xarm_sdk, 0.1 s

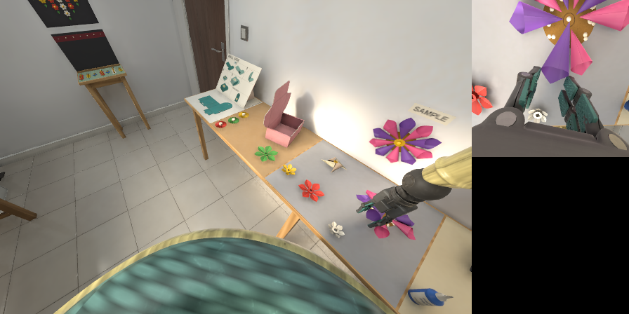R 480 -425 847, 1 1 -100, -86 -51 -1, 45. Base. Camera 127 18 1449, 65 16 -75, 25 -97 0
arm.set_servo_cartesian([480.3, -424.6, 846.9, -179.3, 0.3, -59.5])
arm.set_gripper_position(343)
base.move(0.0, 0.0, 0.0)

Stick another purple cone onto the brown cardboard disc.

arm.set_servo_cartesian([479.9, -426.3, 843.5, -179.5, 0.0, -59.4])
arm.set_gripper_position(324)
base.move(-0.1, 0.0, 0.0)
